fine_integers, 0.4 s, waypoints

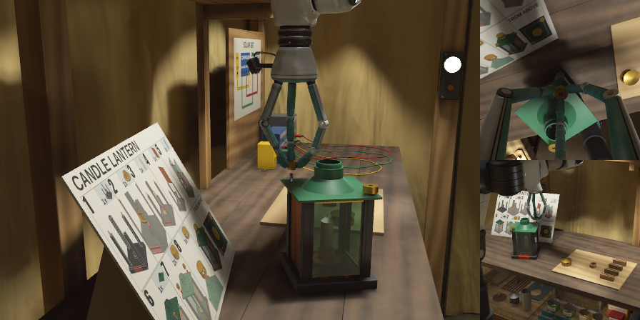R 607 51 203, 0 0 -100, -75 -66 -1, 19, tips 0 -15 198, 14 9 199, -13 8 199. Camera 513 933 402, 21 -95 -22, -98 -21 0
60668,5133,20325,-28562,12958,-29,1891,0,-1528,19796,1447,881,19886,-1290,832,19857

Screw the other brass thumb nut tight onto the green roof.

60744,5022,19863,-29216,11490,-103,408,0,-530,19496,-352,-42,19183,466,184,19175
